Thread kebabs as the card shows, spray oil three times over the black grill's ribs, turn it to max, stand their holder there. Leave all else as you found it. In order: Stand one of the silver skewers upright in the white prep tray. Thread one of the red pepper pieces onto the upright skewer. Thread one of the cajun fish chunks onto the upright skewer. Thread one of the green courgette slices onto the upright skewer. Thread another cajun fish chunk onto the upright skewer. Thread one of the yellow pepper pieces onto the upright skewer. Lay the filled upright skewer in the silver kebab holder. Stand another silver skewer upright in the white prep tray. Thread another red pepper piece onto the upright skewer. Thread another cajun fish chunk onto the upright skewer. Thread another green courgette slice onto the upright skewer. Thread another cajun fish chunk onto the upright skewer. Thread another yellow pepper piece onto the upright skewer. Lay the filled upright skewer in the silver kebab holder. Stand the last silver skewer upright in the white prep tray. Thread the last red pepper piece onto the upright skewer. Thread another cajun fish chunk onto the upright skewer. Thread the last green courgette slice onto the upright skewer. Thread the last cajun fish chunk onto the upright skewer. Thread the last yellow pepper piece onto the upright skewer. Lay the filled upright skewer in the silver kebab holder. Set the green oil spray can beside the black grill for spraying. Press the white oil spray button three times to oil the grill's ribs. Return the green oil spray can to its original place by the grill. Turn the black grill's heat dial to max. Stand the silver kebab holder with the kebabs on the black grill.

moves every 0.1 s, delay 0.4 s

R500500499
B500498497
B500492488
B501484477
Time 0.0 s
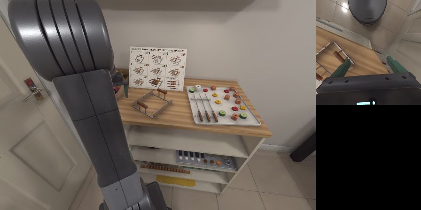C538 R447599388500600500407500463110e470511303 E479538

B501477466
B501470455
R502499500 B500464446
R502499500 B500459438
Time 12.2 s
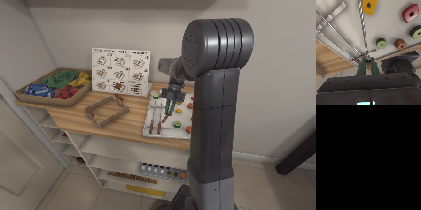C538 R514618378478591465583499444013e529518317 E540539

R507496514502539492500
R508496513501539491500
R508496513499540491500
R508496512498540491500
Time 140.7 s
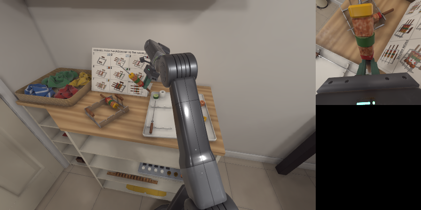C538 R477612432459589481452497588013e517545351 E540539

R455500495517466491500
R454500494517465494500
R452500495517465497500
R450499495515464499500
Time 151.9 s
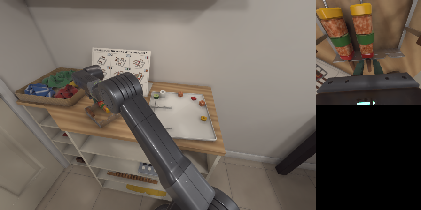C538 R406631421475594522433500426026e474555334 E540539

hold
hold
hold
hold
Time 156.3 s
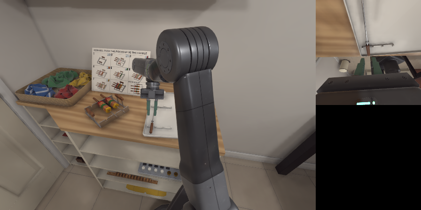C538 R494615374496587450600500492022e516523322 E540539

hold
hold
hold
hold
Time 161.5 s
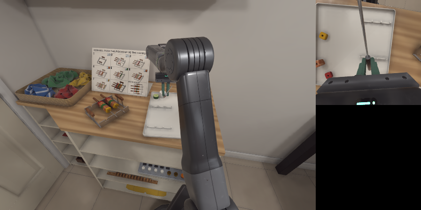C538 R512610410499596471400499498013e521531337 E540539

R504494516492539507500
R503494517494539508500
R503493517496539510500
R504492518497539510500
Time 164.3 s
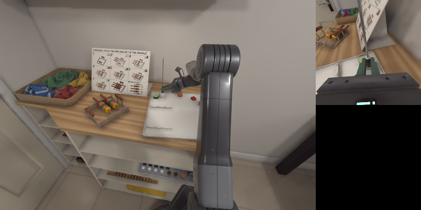C538 R508619441419550531536500593013e543536346 E540539

R500499498500500500517
hold
hold
hold
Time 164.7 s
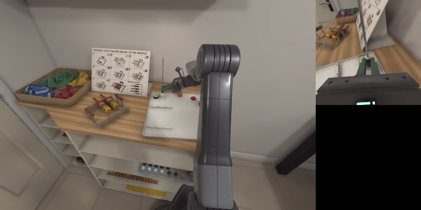C538 R508619441419550531536500593013e543536346 E540539

R501499499500500500515
R507497497
R516496493
R529495490499504499500
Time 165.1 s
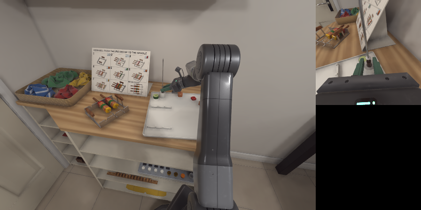C538 R508619441419550531536500593030e543536346 E540539

R539495489498510497500
R544498491495518495500
R546502494493525494500
R547503495493528493500
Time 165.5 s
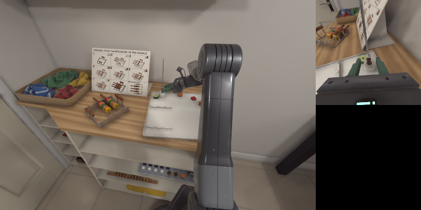C538 R511619440419550531536500593045e545536345 E540539

R547503495493529493500
R547503494493528493500
R544503494493526493500
R537503495494523494500
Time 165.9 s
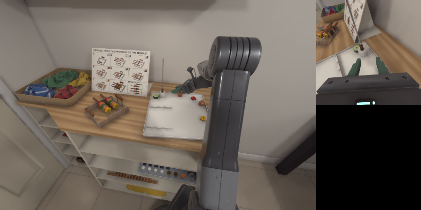C538 R530619437433557547559503581045e549529336 E540539

R530502495495519495500
R521501496496513496500
R514500497498509497500
R507499498
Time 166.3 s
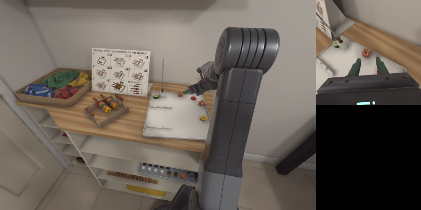C538 R550620435462569562587503550045e548523327 E540539

R502499499
hold
hold
hold
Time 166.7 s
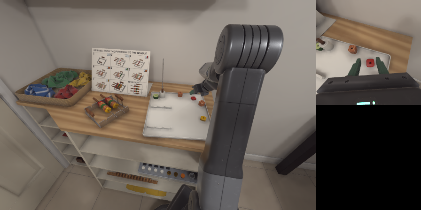C538 R560621433479574564595501530045e547522325 E540539

hold
hold
R499499498
hold
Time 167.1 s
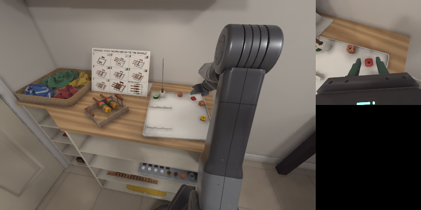C538 R561621433480574564596500529045e547522325 E540539

hold
hold
R499506502500499500500
R498514504500498500500
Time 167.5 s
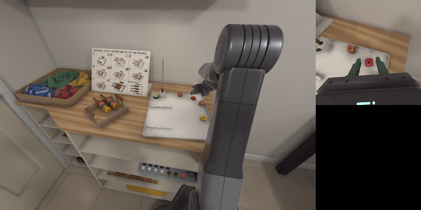C538 R561621433480574564596500529045e547522325 E540539

R498520504500498500500
R499521502500498500500
R500516500
R500510499
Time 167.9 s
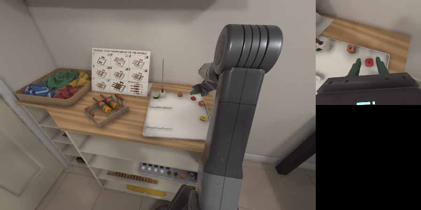C538 R560622434480574564595500530045e547522326 E540539

R500504498
R500501498
hold
R500499499500500500478
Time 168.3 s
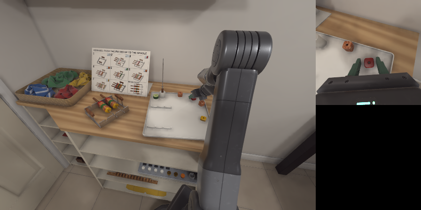C538 R560631435478574563595500532045e548526331 E540539

hold
hold
hold
hold
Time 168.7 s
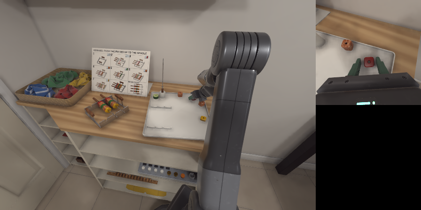C538 R560632435478574563595500532045e548526332 E540539

hold
hold
hold
R500488498500500500490
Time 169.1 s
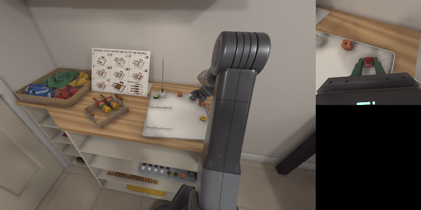C538 R560632435478574563595500532029e548526332 E540539

R500475498
R498462499500499500500
R494454500500497500500
R486452501501493500500
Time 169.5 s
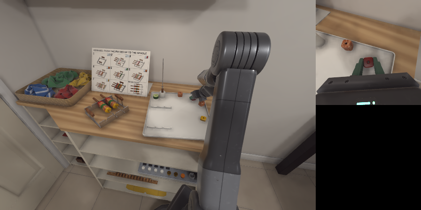C538 R560632435478574563595500532029e548526332 E540539

R478454502501489500500
R473456503500486500500
R471456503500485500500
R470457503500484501500
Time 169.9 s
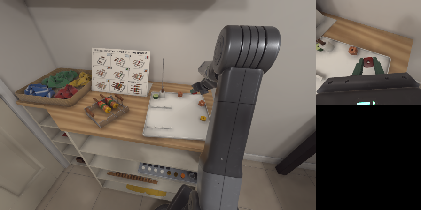C538 R559617435477575563594500534029e546522325 E540539

R470457502500484501500
R470457502500484500500
R470457502500484500500
R471458502500485501500
